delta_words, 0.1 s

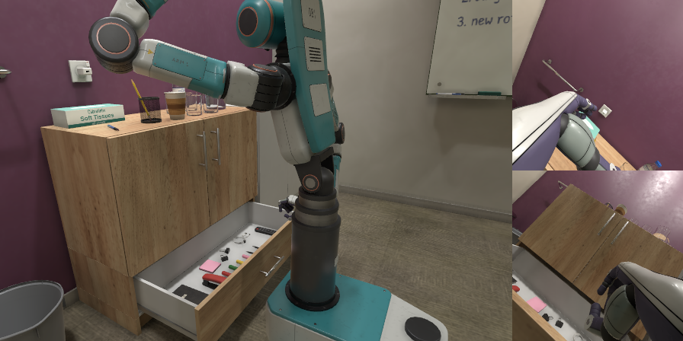R 109 616 1257, -65 74 17, -69 -67 25, 3, tips 18 32 104, 18 64 105, 6 36 87, -9 31 78, -18 32 70. L -272 -237 1033, -19 28 94, 98 -4 21, 93, tips 15 10 122, 21 -103 119, 4 -105 123, -13 -106 119, -28 -101 98. Camera 993, 0 31 95, 100 1 0

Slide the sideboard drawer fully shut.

R right 27 down 20 away 7 tipaway 2 ccw 2 tipright 1 close 1t500500500i500499500m500500500r500500499l500500501 L right 0
